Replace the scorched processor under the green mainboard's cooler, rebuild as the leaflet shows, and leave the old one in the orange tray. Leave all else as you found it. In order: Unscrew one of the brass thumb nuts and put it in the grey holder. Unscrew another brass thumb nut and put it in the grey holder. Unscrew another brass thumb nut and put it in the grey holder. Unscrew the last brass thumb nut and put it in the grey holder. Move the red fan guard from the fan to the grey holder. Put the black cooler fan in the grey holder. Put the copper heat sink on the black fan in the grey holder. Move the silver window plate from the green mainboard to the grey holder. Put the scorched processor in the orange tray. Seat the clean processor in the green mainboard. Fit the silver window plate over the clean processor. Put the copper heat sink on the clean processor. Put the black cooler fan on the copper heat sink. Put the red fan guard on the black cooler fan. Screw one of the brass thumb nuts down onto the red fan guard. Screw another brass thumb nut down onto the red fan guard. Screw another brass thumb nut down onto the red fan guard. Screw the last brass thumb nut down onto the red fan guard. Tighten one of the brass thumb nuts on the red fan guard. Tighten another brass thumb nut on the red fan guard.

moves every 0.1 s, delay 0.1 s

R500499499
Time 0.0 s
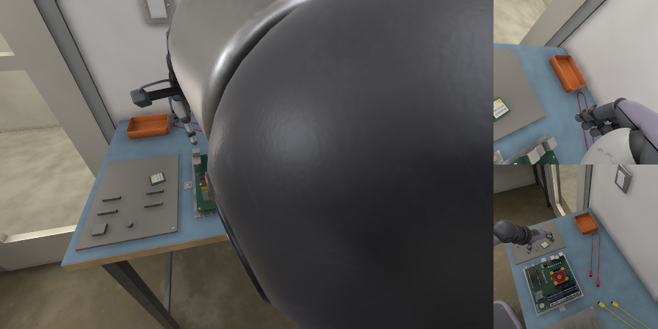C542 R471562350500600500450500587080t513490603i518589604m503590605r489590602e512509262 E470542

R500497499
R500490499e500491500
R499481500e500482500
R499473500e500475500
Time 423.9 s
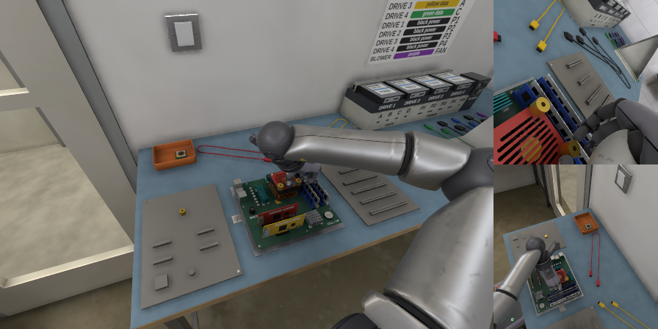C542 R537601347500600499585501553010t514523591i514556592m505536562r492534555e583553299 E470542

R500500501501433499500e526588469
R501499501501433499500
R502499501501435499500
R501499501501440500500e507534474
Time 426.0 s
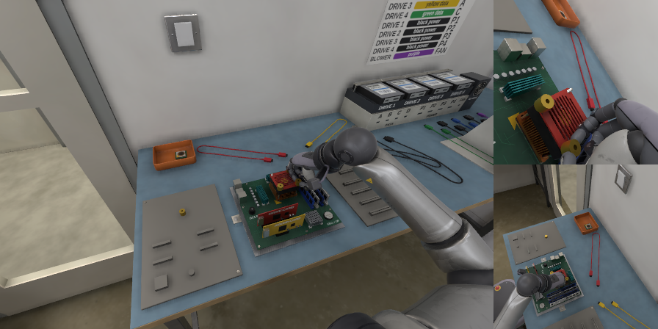C542 R536602348500600500450501587004t514526590i515549591m505536561r492534554e596591282 E470542

R500499498500553500500i501494498m500500497r500500498
R499500498501561500500t501506498i501493497r500500498
R499500498501566500500t500507497m501500497r500500498
R499500498501567499500i501492496r500500498
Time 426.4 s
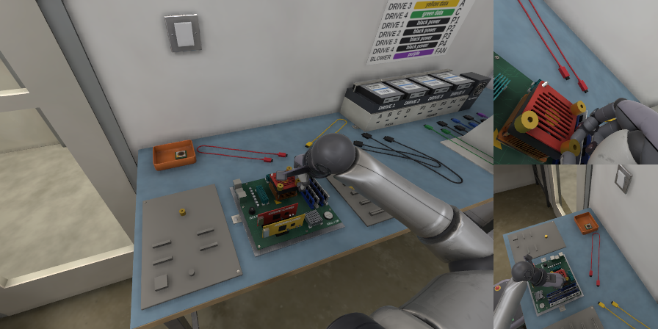C542 R536602347500600499508501600003t515527590i516549591m505536557r492534551e595583287 E470542

R499500498500568499500t501508496i501491495m500500498r500500498
R498500498500568499500m500501498r500501498
R498500498500568499500r500501498e460445528
R498500498500568499500e457448522
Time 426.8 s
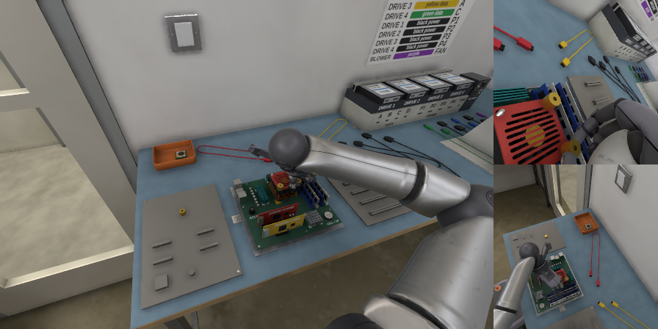C542 R537602347500600499579500561003t514527590i515549591m505536554r492534549e586564300 E470542

R498500498500568499500e457450515
R497500499500568500500m500501499r500501499e457455510
R497500499500568500500e457458505
R497500500501569500500e459464502
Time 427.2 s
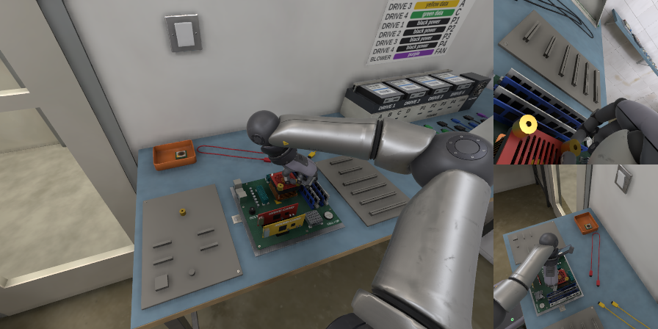C542 R536602346501600499599499483004t515527590i515549591m506537553r492535547e571546306 E470542

R498499500501569500500e469477502
R498499501501568500500
R498499501501568500500
R498499501501568500500
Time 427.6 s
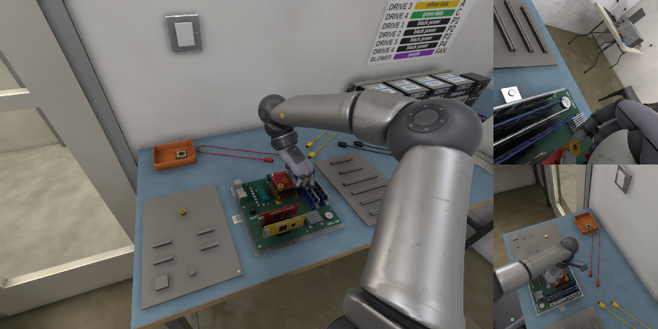C542 R536602346501600500553499415004t515527590i515549591m506538552r492536547e560537307 E470542

R499499501501568500500e527512493
R499500501501567501500e541519487
R500500501500567501500e555533481
R501500501500567501500e563550476
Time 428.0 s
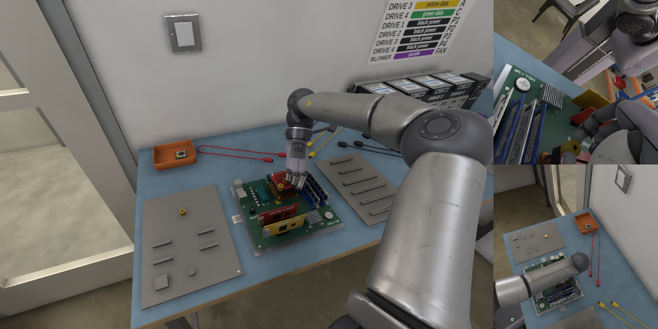C542 R535602347501600500472501404004t514527590i515549591m506538552r492536547e568541305 E470542

R501500501500566500500e563571472
R500500500501563500500
R499500501501558501500
R499500501501552502500e519581478
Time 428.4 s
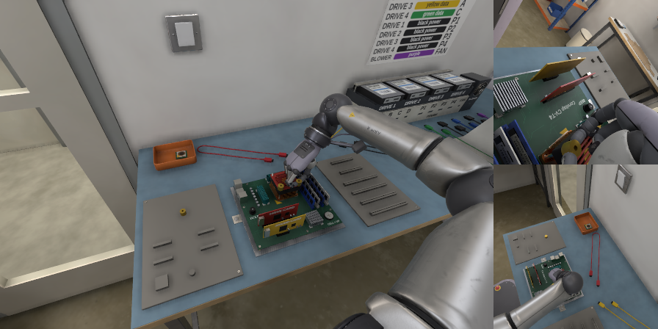C542 R536602347502600499411501454004t513527590i515550591m506538552r492536547e589562296 E470542

R500499501501542502500
R501499500501531501500e507527484
R500499500501518500500
hold
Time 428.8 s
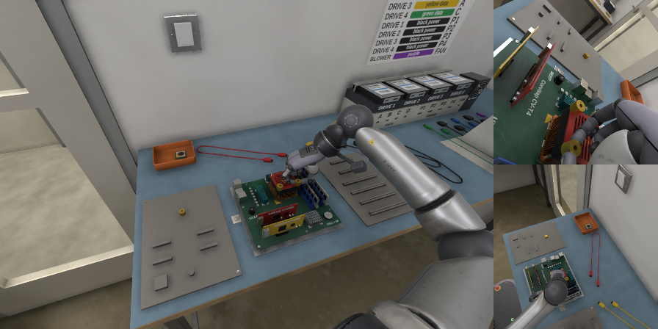C542 R535602348500600499400500506004t514526590i515549591m506538552r492536547e593584290 E470542

hold
hold
R500498499t501507497i502493496
R500498499500498500500t500503499i500497499e501495500
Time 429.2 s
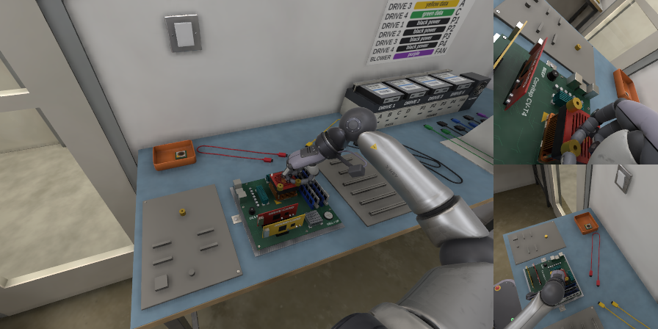C542 R535602348500600500401500513004t514526590i515549591m506538552r492536547e594585289 E470542

R499498499500491500500t500499500i500501500e500488503
R499498499500482500500t500498500i500502500
R499498499500469500500t500496500i500503500
R498499499500458499500t500496500i500503500
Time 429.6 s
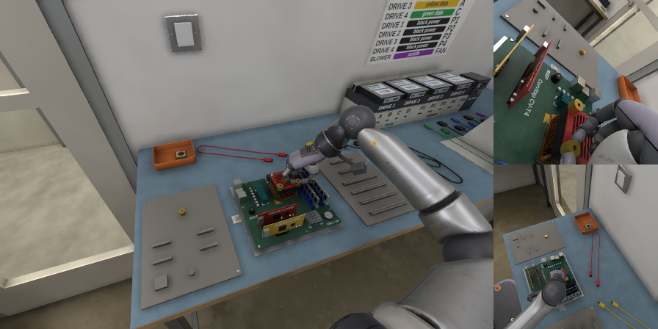C542 R535602348500600500400500504006t514525590i515551592m506538552r492536547e594582290 E470542

R498500498500447499500t500499500i499504500m500499501r500499501
R498499498500439500500m500499505r500499504
R499499498500434501500r500498506
R499499499500433501500i500501500m500500505r500499506
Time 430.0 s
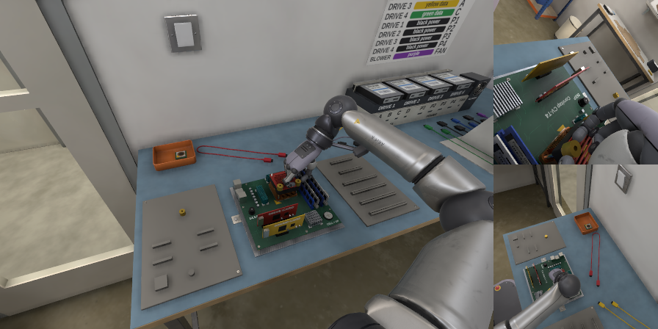C542 R535602347501600500415501447010t514523590i515555592m506537554r492535548e588565298 E470542

R498499498500432500500t500500501m500500505r500500504
R498499498500432500500m500500504r500500503
R499499498499432500500m500500503e466477514
R500499498499432500500e470471506
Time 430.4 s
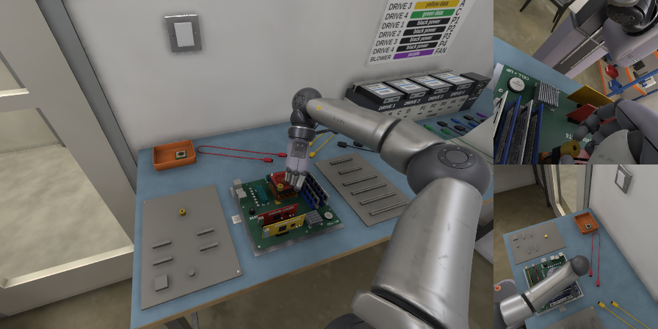C542 R535602347500600501483501401010t514523590i515556592m506537561r492534554e573553308 E470542

R501499498500433500500
R501499498500433500500
R502499498500433500500
R501499499500432500500
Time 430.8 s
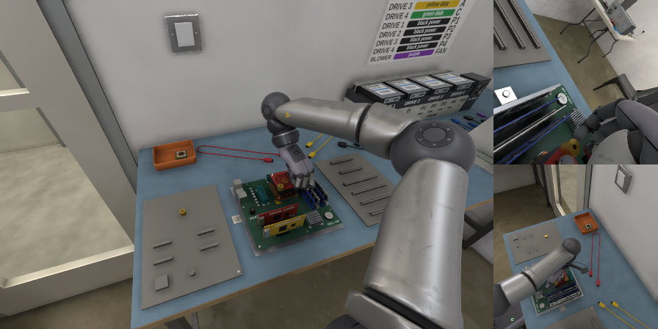C542 R536602346500600500562500421011t514523591i515556592m506537562r492534555e566545309 E470542

R501499499500432500500
R501499500500432500500
R501499500500433499500
R500499500500433500500
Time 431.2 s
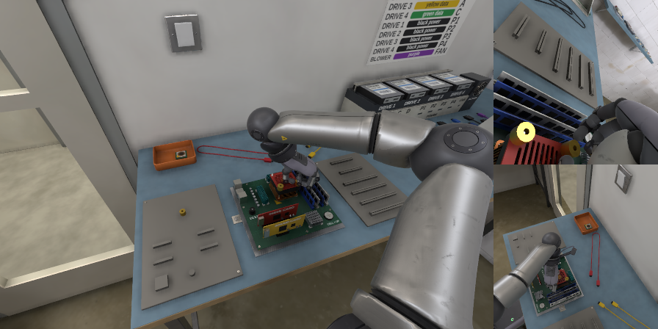C542 R536602346500600500600500493011t514523591i515556592m506537562r492534555e572545305 E470542

R499499500500432500500
R498499501500432500500e546578477
R497500501500432500500
R500500501501433499500e527592469
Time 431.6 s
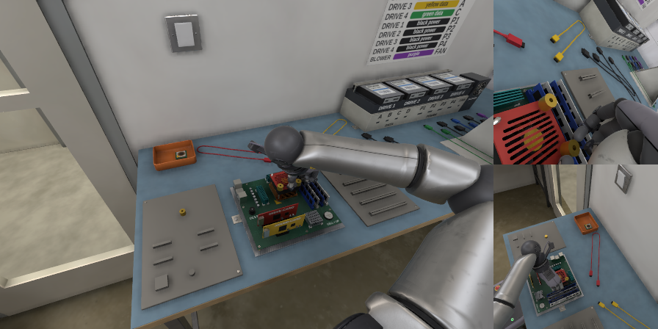C542 R536602347499600499571501570011t514523591i515556592m506537562r492534555e588560297 E470542

R501500501501433499500
R503499501501435499500
R501499501501440499500e508530474
R499499501501448500500
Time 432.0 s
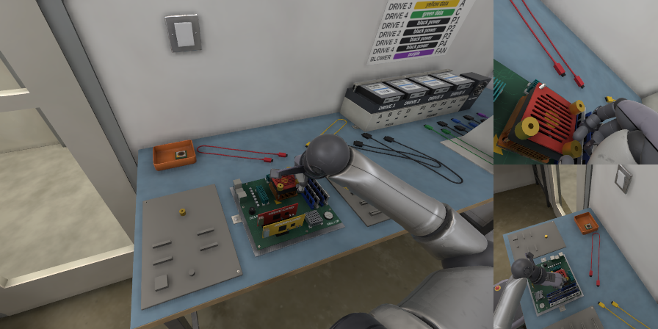C542 R536602347500600499497501600011t514523591i515556592m506537562r492534555e595588286 E470542

R499499501501461500500
R499499500500473500500
R499499500500485500500
hold
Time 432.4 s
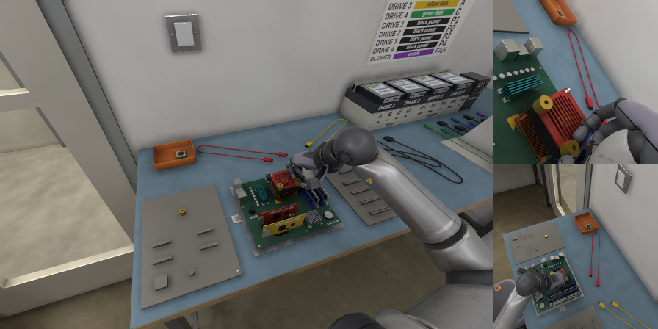C542 R536601348500600500446500584011t514523591i515556592m506537562r492534555e596592282 E470542

hold
hold
R499501500t500504500i500496500
R499502500t500505500i500495500
R499502500500501499500i500495500
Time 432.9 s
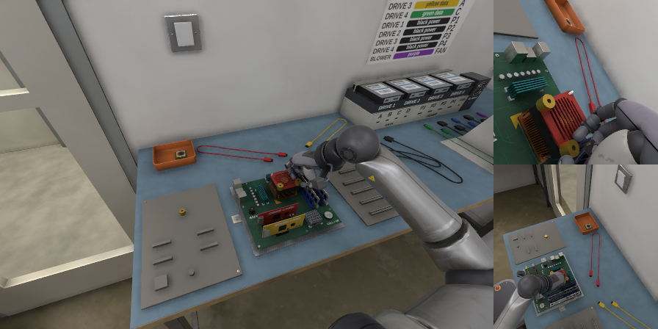C542 R536601348500600500442500581009t514524591i515555592m506537562r492534555e596592282 E470542

Rt500498500i500495500
Ri501495500
R499500500500502500500t501501498i501497498
R500500499500509500500t501508496i501493495m500500498r500500498
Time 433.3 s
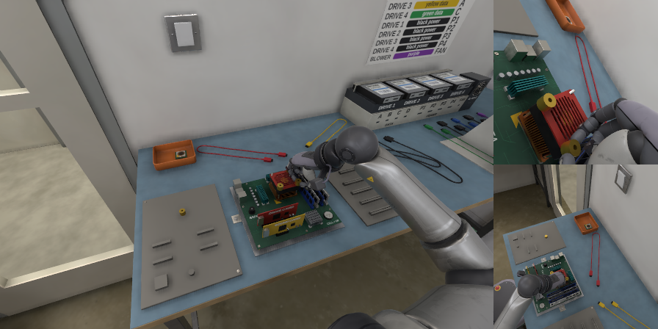C542 R536602348501600500442500582006t514525591i515550592m506537562r492534555e596592282 E470542

R500499498500518500500m500500497
R500499498500531500500t501505498i501495497r500500497
R500499498500542500500t501505498i501494497m500500497
R500499498500553500500t501507497i501492496r500500498
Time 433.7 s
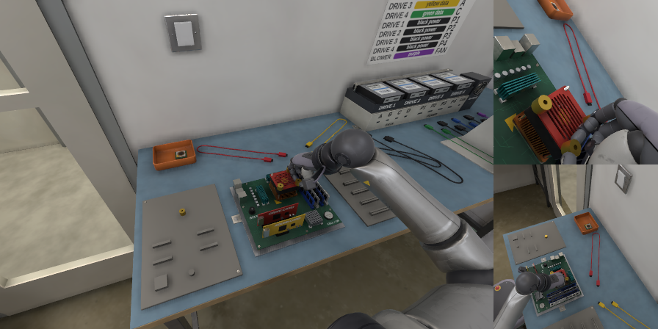C542 R536602348500600499459501591004t514526590i515549591m506537559r492534553e596591282 E470542

R499499498501561500500t501508496i502491495m500500497r500500498
R499499498501566500500t501510496i502490494r500500498
R499499498501568499500t501511495i502488493m500500497r500500498
R499499498501569499500t502512495r500500498
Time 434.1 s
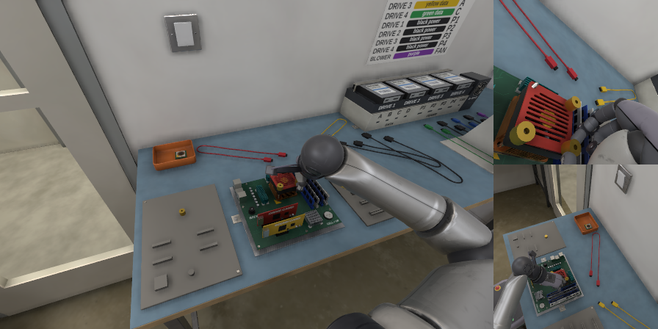C542 R536602347500600499528501596004t514527590i515549591m506537556r492534551e594579290 E470542

R498499498501569499500t502514494i502486492m500500498r500501498
R497499499500569499500m500501498e458444529
R497500499500568499500e456446522
R498500498500568499500r500501499e455446514
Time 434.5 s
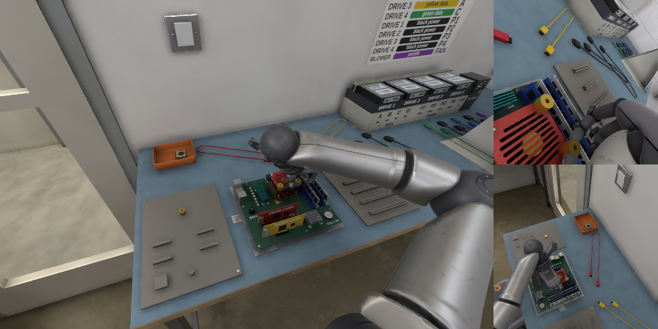C542 R536602347500600500590500543004t513527590i516549592m506537554r492535548e582559302 E470542

R497500498500569499500e453449508
R497500499500569499500e451452503
R498499500500569500500e453460500
R498499501501569500500
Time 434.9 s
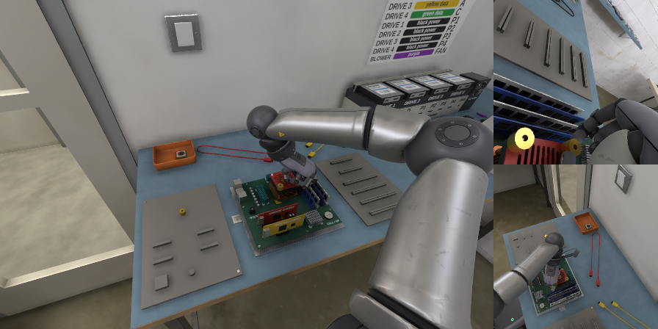C542 R536602346501600499592499461004t515527590i515549591m506538553r492536547e566541306 E470542

R498499501502569500500
R498499501501568500500
R499499501501568500500
R499499501500568500500e527511494
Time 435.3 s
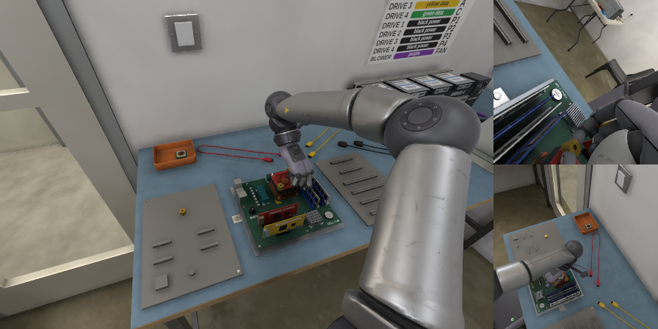C542 R535602346501600500532500405004t514527590i515549592m506538553r492536547e559536307 E470542

R500499501500567500500e545522488
R500499501500560501500e554534485
R500499501501553501500e555543482
R500499500501547501500e549548480
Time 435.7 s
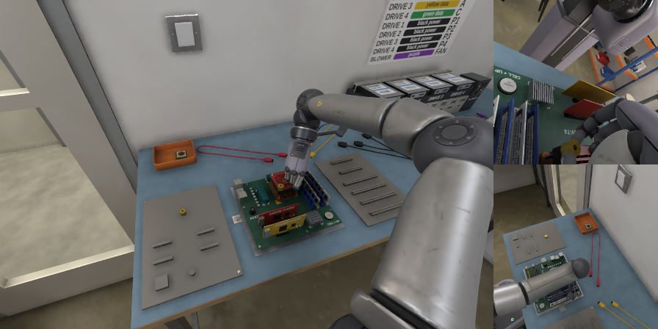C542 R535602347501600500453500412004t514527590i515549592m506538553r492536547e572543304 E470542

R500499500501544501500e543554480
R499499500500541501500e535562482
R499499501500538501500
R500499501501536500500
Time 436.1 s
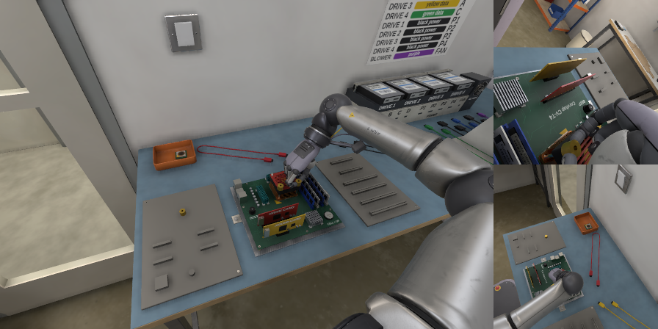C542 R535602347501600500414500449004t513527591i515549592m506538553r492536547e588561297 E470542

R500499500501533500500e512547486
R500499500501530500500
R500499500500527500500t505514492r500501499e507521487
R500499500500522500500
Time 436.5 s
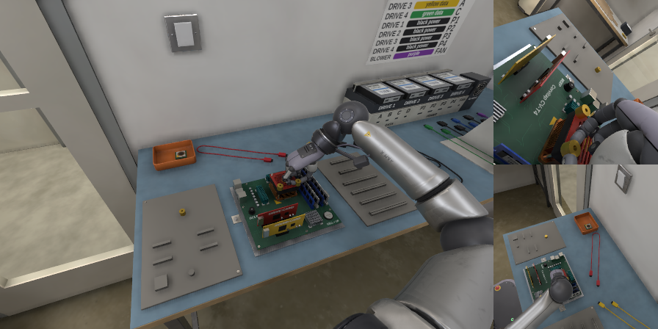C542 R535602348500600500401500489004t512527591i515549592m506538553r492536547e593579292 E470542

R500499499500518500500e505508490
R500499499500511500500
hold
hold
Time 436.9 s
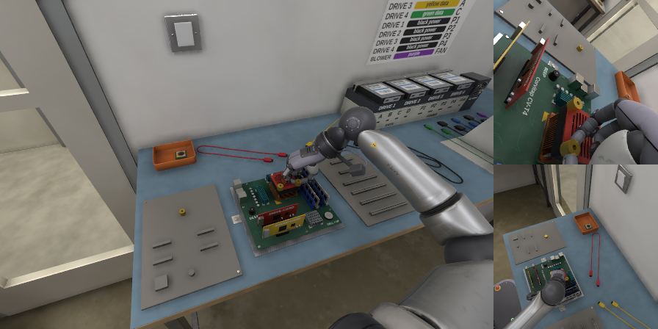C542 R535602348501600500401501512003t512527591i515548592m506538553r492537547e595583288 E470542

hold
Rt505511494i502490494
Rt502504498i501496498
R500499498500499500500t500499500i500501500
Rt500498500i500502500
Rt500496500i499503500
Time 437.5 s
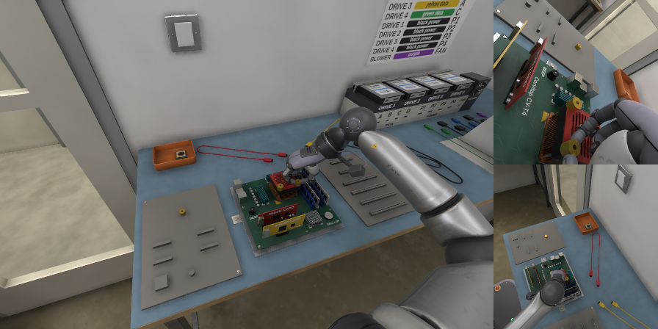C542 R535602348500600500401500513005t511526591i515550592m506538553r492537547e595583288 E470542

R499498499t500495500i499504500
R499491500t501495500i499507499m500499504r500499504
R499483500t502498500m500498506r500497505
R498482499500497500500t502500500m500498506r500498506
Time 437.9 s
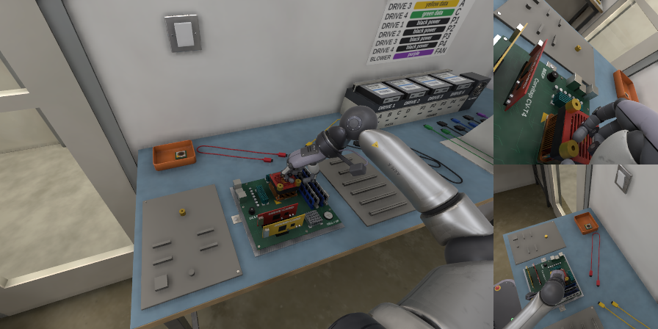C542 R535601348500600500401500513013t512521590i514556591m506537555r492536549e595583288 E470542

R497485499500493500500t502501500i500501500m500500505r500499505
R497491499500488500500m500501504
R497495500500485500500r500500502
R497497500500483500500
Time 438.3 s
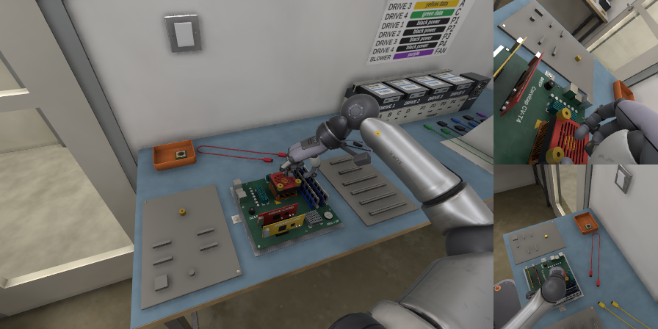C542 R535596348500600500400500503013t514521590i514558591m506537561r492534554e594579291 E470542

R497498499500482500500r500500501
R497498499500481500500
R497499499500481500500
R497499499500481500500
